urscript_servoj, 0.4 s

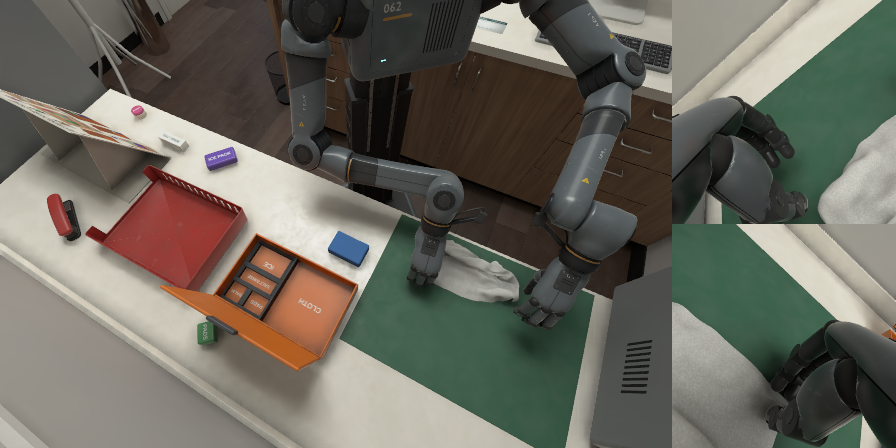R joints 23 17 -52 96 -8 -93 88, 539 -62 17, 1 2 -100, 84 -53 0, 13, tips 16 32 123, 25 61 125, 6 61 125, -14 61 121. L joints 49 44 -56 85 62 -48 5, 669 107 79, 1 -1 -100, -75 66 -1, 35, tips 17 -21 124, 26 -72 125, 6 -73 125, -15 -73 121. Torso joints 798. Base. Camera 747 -298 800, -45 5 -89, 22 97 -5
servoj([0.3990, 0.3018, -0.9052, 1.6706, -0.1468, -1.6242, 1.5381]) # right
rq_move(220) # right
set_thumb([0.016, 0.032, 0.123]) # right
set_index([0.025, 0.061, 0.125]) # right
set_middle([0.006, 0.061, 0.125]) # right
set_ring([-0.014, 0.061, 0.121]) # right
servoj([0.8557, 0.7597, -0.9703, 1.4904, 1.0767, -0.8401, 0.0950]) # left
rq_move(161) # left
set_thumb([0.017, -0.021, 0.124]) # left
set_index([0.026, -0.072, 0.125]) # left
set_middle([0.006, -0.073, 0.125]) # left
set_ring([-0.015, -0.073, 0.121]) # left
set_torso([0.798])
set_base([0.000, 0.000, 0.0000])

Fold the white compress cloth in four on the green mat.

servoj([0.3910, 0.2978, -0.9155, 1.6720, -0.1571, -1.6287, 1.5457]) # right
rq_move(249) # right
set_thumb([0.017, 0.036, 0.124]) # right
set_index([0.024, 0.054, 0.125]) # right
set_middle([0.006, 0.053, 0.125]) # right
set_ring([-0.014, 0.053, 0.121]) # right
servoj([0.8573, 0.7580, -0.9706, 1.4866, 1.0788, -0.8402, 0.0927]) # left
set_thumb([0.017, -0.020, 0.124]) # left
